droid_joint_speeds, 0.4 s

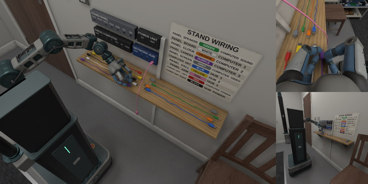R joints 26 82 62 61 51 24 169, -198 -519 808, -75 -2 -66, 45 72 -53, 20, tips 0 -13 158, 21 0 125, 0 26 157, -26 0 157. Torso joints 488. Base. Camera -701 50 1693, 36 -49 -80, -80 -60 0

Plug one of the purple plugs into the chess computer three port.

[-0.01, -0.08, 0.19, -0.04, 0.18, -0.24, 0.11, 0.87, 0.000, 0.000, 0.000, 0.000, 0.000, 0.000, 0.000, 0.000, 0.000, 0.000, 0.000, 0.000, 0.000, 0.000, 0.000, 0.000]
